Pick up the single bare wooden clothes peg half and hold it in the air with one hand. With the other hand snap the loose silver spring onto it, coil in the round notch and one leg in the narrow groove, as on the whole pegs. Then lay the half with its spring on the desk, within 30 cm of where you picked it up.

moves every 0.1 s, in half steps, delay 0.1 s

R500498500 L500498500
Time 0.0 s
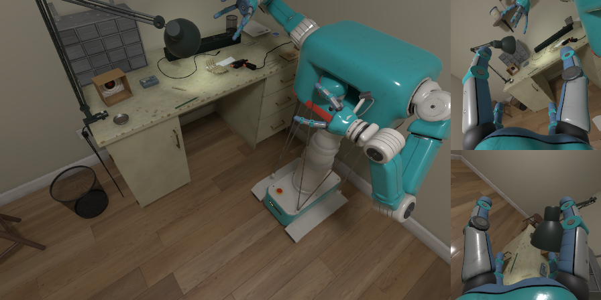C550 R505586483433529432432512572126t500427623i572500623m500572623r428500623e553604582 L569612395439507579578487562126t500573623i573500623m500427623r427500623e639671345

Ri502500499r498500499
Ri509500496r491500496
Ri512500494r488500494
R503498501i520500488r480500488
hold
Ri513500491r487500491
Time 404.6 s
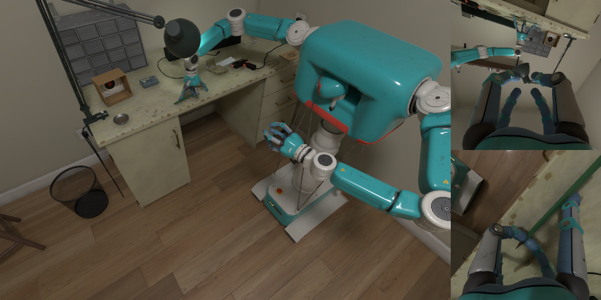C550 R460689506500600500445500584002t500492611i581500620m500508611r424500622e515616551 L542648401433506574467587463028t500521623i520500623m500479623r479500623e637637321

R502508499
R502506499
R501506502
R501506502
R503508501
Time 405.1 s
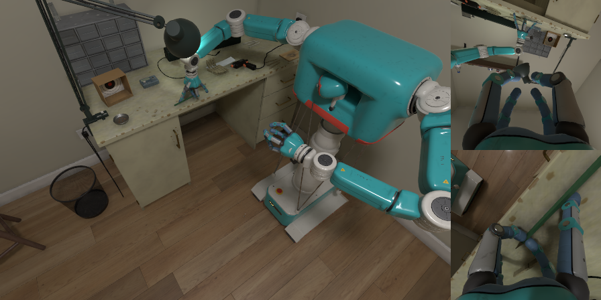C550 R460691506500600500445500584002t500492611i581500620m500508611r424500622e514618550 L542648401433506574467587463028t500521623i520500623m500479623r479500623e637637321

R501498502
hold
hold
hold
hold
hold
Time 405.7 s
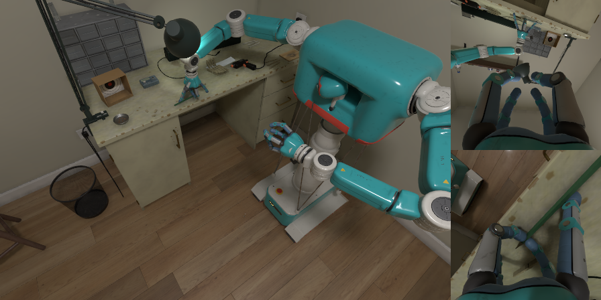C550 R460691506500600500446500584002t500492611i581500620m500508611r423500622e514618550 L542648401433506574467587463028t500521623i520500623m500479623r479500623e637637321

hold
R502500499t500506495m500490493
Rt500505496m500492494
R502502499497500499500m500493495
R500504500t500504497m500494496
Rr500500499
R502504499i504500497m500495496
R502506499i505500497r499500499
R503506501t500503498r498500499
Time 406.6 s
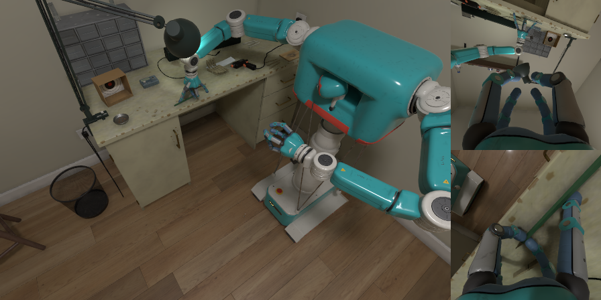C550 R460692506500600499446501584003t500492611i582500619m500508611r422500620e514618550 L542648401433506574467587463028t500521623i520500623m500479623r479500623e637637321

R503508501i505500497m500495497
Rr498500499
R501506502
Ri501500499r499500500
Ri501500499
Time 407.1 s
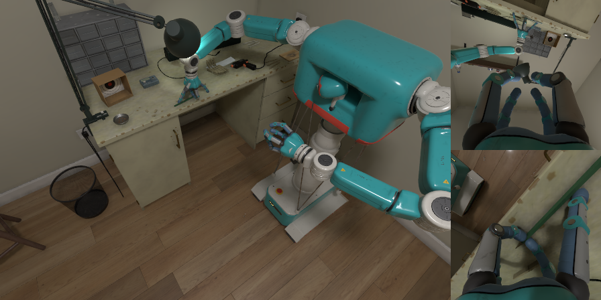C550 R460692506501600499446501584003t500492611i587500616m500508611r419500619e514618550 L542648401433506574467587463028t500521623i520500623m500479623r479500623e637637321

hold
R501498502
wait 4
R500498500
Rr501500500
hold
hold
hold
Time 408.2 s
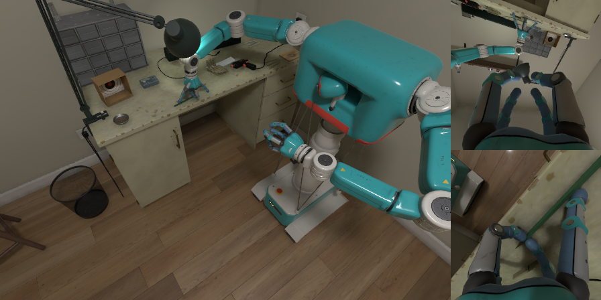C550 R460692506500600499446501584003t500492611i586500617m500508611r417500618e514618550 L542648401433506574467587463028t500521623i520500623m500479623r479500623e637637321

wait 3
Rt500502498m500496497
Rt500501499i501500500m500499499r500500501
Rt500499500m500501500r499500500
Rt500498500m500502500r501500500
Rt500496500i501500499m500504500
Rt500495500i502500498m500505500r501500500
Rt500493500i504500497m500507500r495500497
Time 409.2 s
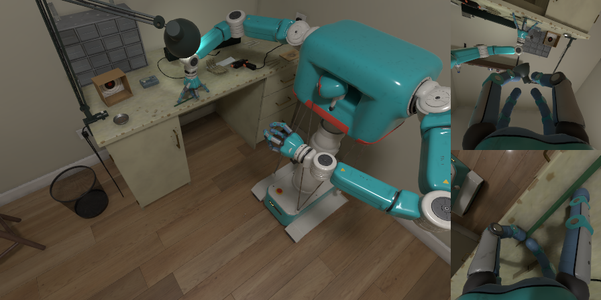C550 R460692506500600499446501584006t500490611i587500616m500510611r417500618e514618550 L542648401433506574467587463028t500521623i520500623m500479623r479500623e637637321

Ri507500495r489500493
Ri507500495
Ri505500496r492500494
Ri503500497r495500496
hold
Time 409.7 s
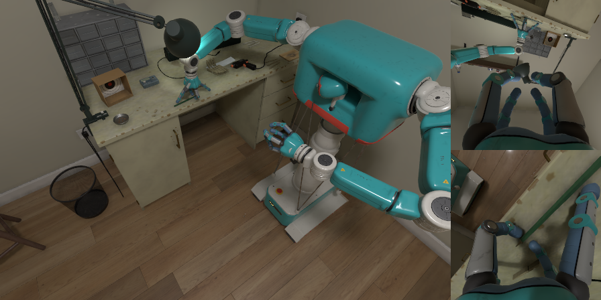C550 R460692506500600499446501584020t500483611i595500610m500517611r406500611e514618550 L542648401433506574467587463028t500521623i520500623m500479623r479500623e637637321

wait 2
Ri502500498
Ri502500498
R503496501i502500498
R503490501i504500496
R503482501
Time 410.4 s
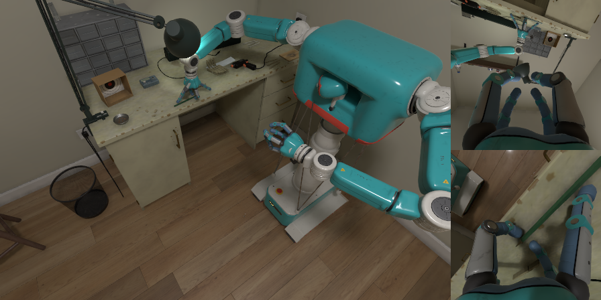C550 R460692506500600499446501584020t500483611i592500612m500517611r404500608e514618550 L542648401433506574467587463028t500521623i520500623m500479623r479500623e637637321

R506472504
R512466508
R517464517
R519468523
R516476520
